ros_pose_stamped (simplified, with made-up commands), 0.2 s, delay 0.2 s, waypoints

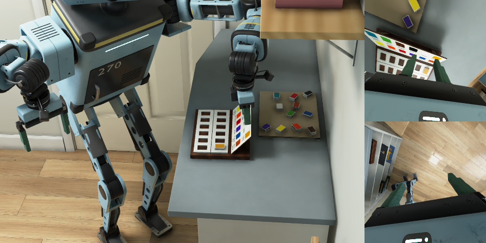R 420 -426 278, 0 0 -100, 0 -100 0, 110. L 561 192 133, 3 7 -100, 83 -56 -1, 44. Base. Camera 1687 -822 1286, -66 44 -61, 59 81 -5
right_pose: {position: {x: 0.4196, y: -0.4262, z: 0.2775}, orientation: {x: -1.000, y: 0.000, z: 0.000, w: 0.000}}
right_gripper: {position: 0.1100}
left_pose: {position: {x: 0.5610, y: 0.1917, z: 0.1329}, orientation: {x: -0.882, y: -0.470, z: -0.032, w: 0.025}}
left_gripper: {position: 0.0440}
base: {forward: 0.0000, left: 0.0000, turn_left: 0.000}

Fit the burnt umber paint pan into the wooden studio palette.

right_pose: {position: {x: 0.4198, y: -0.4261, z: 0.2775}, orientation: {x: -1.000, y: 0.000, z: 0.000, w: 0.000}}
left_pose: {position: {x: 0.6010, y: 0.2830, z: 0.1115}, orientation: {x: -0.871, y: -0.488, z: -0.046, w: 0.036}}
base: {forward: 0.0000, left: -0.0002, turn_left: -0.001}
